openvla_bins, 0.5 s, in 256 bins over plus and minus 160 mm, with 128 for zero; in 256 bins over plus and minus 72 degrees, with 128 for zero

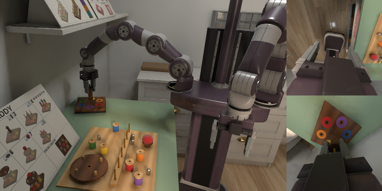R -315 -32 1241, -4 91 40, -64 29 -71, 35. L 280 170 686, -4 91 41, -93 -18 31, 94. Base. Camera 1377, 4 -91 -41

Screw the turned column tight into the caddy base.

128 139 132 128 128 129 0 128 128 128 128 128 128 255 128 128 128
